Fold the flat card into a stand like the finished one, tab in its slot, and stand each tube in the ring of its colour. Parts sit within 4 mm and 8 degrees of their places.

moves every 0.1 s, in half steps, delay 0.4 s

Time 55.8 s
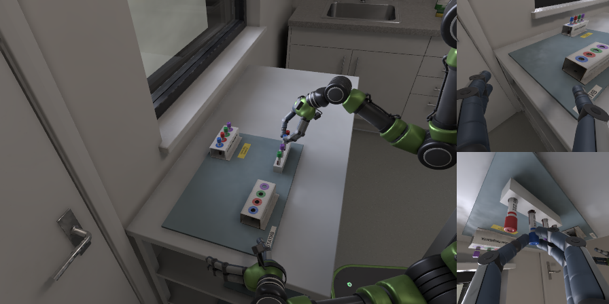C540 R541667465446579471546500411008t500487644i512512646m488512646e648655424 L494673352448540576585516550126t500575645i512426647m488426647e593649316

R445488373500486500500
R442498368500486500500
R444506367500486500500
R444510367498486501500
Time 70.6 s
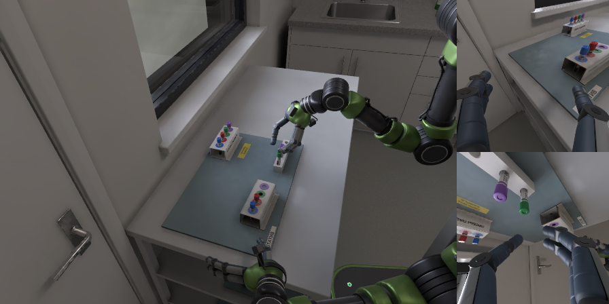C540 R532659443445578469549500413032t500475645i512524646m488524647e645655430 L494673352448540576585516550126t500575645i512426647m488426647e593649316

hold
R503524497501502502500t500504500i500496500m500496500
R503548492m500495500
R503562492t500504500i500496500m500495500
R502558495t500504500i500496500m500495500
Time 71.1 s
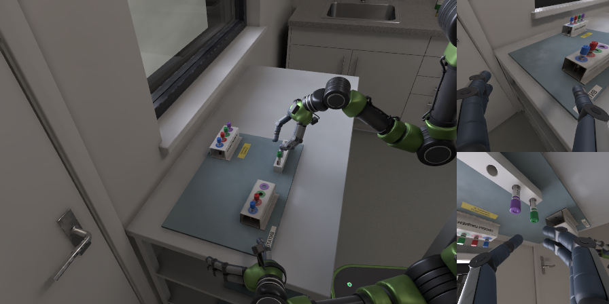C540 R533661447445578470547499412032t500475645i512524646m488524647e648655429 L494673352448540576585516550126t500575645i512426647m488426647e593649316

R504542498t500504500i500496500m500495500
R502524499t500504500i500496500m500495500
R502512499t500504500i500496500m500495500
Rt500504500i500496500m500495500
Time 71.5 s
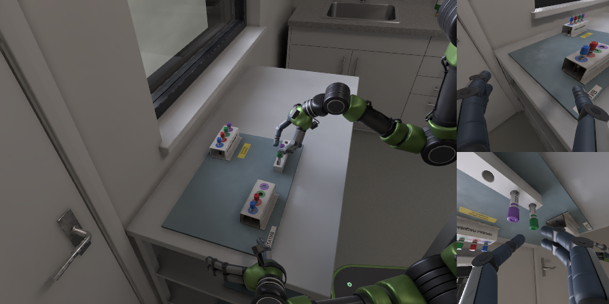C540 R533666446444577471546500411024t500479645i512520646m488519647e651655428 L494673352448540576585516550126t500575645i512426647m488426647e593649316

Rt500504500i500496500m500495500
Rt500499500i500495500m500499500
Rt500501500i500499500m500499499
Rt500506498i500497499m500495498
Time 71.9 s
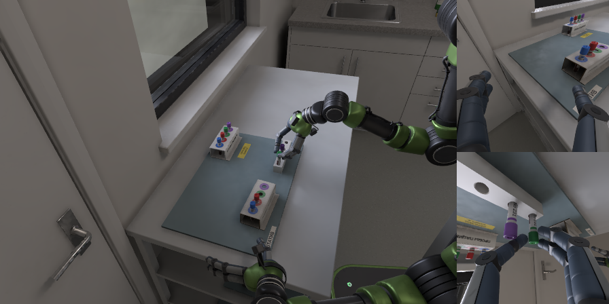C540 R533671446444577471546500411014t500484645i512516646m488514647e653654428 L494673352448540576585516550126t500575645i512426647m488426647e593649316

Rt500511496i500495498m500492497
Ri500494497
R503492501
R503452501m500492497
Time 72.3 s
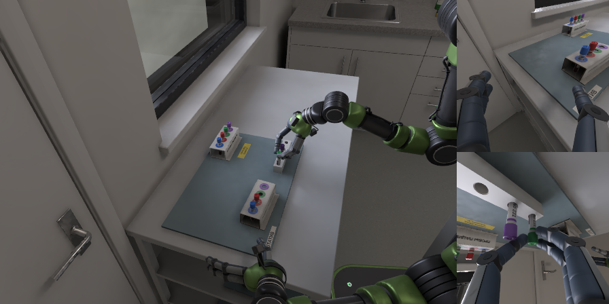C540 R533672446444577471546500411011t500484646i512513647m488512647e653654428 L494673352448540576585516550126t500575645i512426647m488426647e593649316

R500412496500498500500
R488394472500494500500
R473404444500486500500
R456436410500480500500
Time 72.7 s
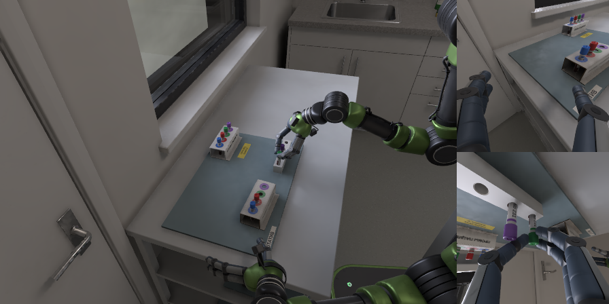C540 R533672446444577471546500411009t500486645i512513646m488512647e653654428 L494673352448540576585516550126t500575645i512426647m488426647e593649316

R446464386500474500500
R440482371500472500500
R438494368500470500500
R437506366501472497500t500510496i500493497m500491497
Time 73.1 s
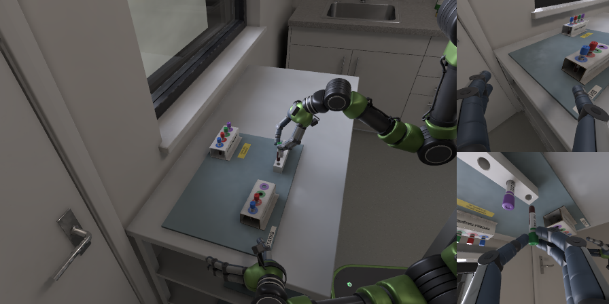C540 R532658443444577470548500412009t500486645i512513646m488511647e647655430 L494673352448540576585516550126t500575645i512426647m488426647e593649316

R441518375504474494500t500511495i500492497m500490496
R457518407t500512495i500491497m500489496
R477510447
R493504479500496500500
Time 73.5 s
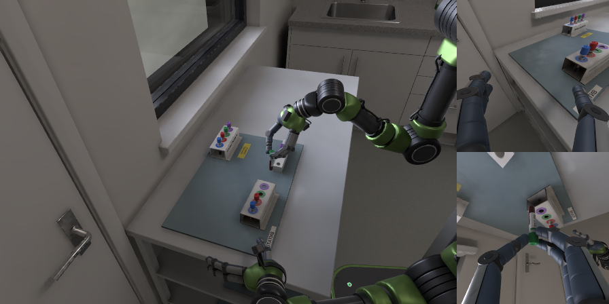C540 R523654424449578462560500420009t500486645i512513646m488511647e635656432 L494673352448540576585516550126t500575645i512426647m488426647e593649316

hold
R502498499
hold
hold
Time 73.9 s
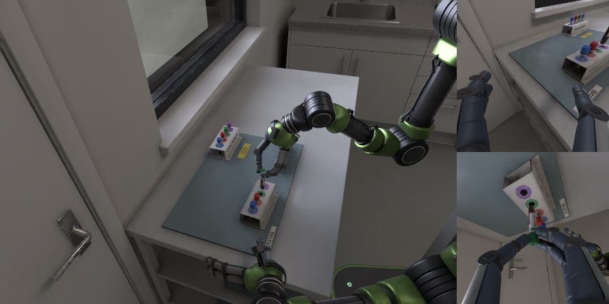C540 R515657408456580459568500427008t500487645i512512646m488511647e626655430 L494673352448540576585516550126t500575645i512426647m488426647e593649316

hold
hold
hold
hold
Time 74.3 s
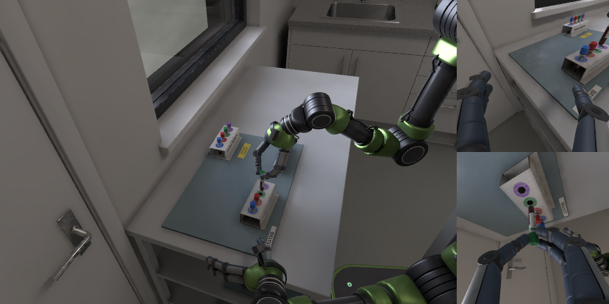C540 R515657407456580458569500428008t500487645i512512646m488511647e626655430 L494673352448540576585516550126t500575645i512426647m488426647e593649316

R497508499
R495516498
R495520498
R499520498
R502524499
R503530501
R503544501
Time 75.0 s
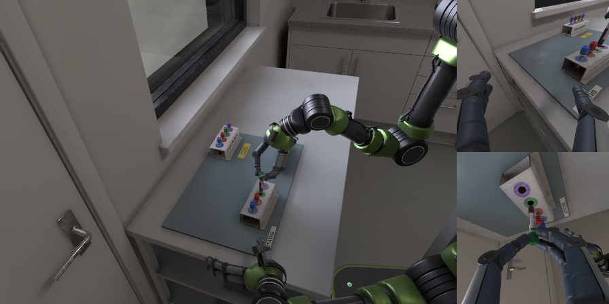C540 R514658407456579458569500428008t500487645i512512646m488511647e626655430 L494673352448540576585516550126t500575645i512426647m488426647e593649316

R501552502
R501554502
R501546502
R503534501
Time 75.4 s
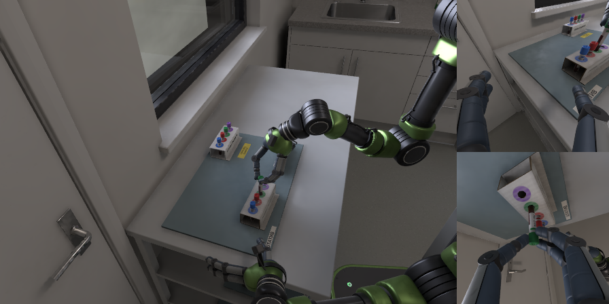C540 R514662407456580458569500428008t500487645i512512646m488511647e627655430 L494673352448540576585516550126t500575645i512426647m488426647e593649316

R503524501
hold
hold
hold
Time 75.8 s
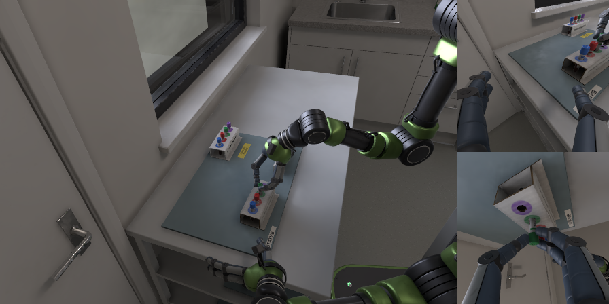C540 R513670407456580458569500428008t500487645i512512646m488511647e630656431 L494673352448540576585516550126t500575645i512426647m488426647e593649316

hold
R502500499500502500500t500506498i500495498m500494498
R502498499500504500500t500499500i500499500m500499500
R502498499500506500500t500498500i500502500m500501500
R503496501500506500500t500498500i500503500m500503500
R503492501500506500500t500497500i500504500m500504500
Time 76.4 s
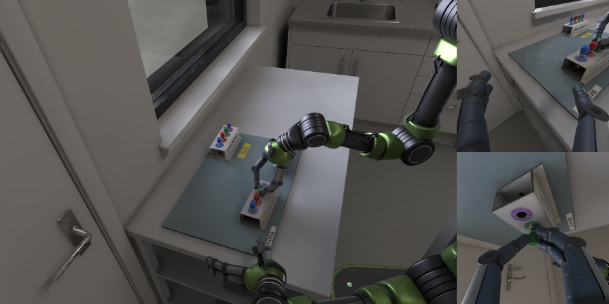C540 R514672407456579458569500428008t500487645i512512646m488511647e631656431 L494673352448540576585516550126t500575645i512426647m488426647e593649316

R506486504500506500500t500492500i500508500m500510500
R513466510500510500500i500508500m500510499
R521446519500514500500t500494500
R533432545m500503500
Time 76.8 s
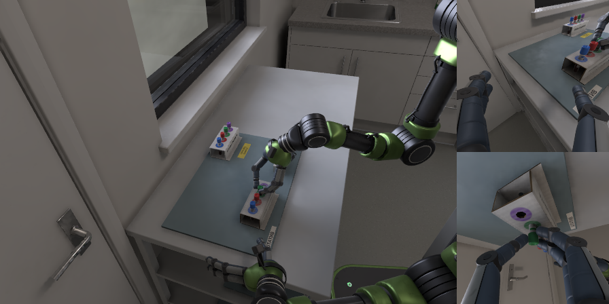C540 R514672407455579459567500426012t500484645i512514646m488513647e631656431 L494673352448540576585516550126t500575645i512426647m488426647e593649316

R540432572500510500500
R549446598500508500500
R555464611501510502500
R559480620499512503500
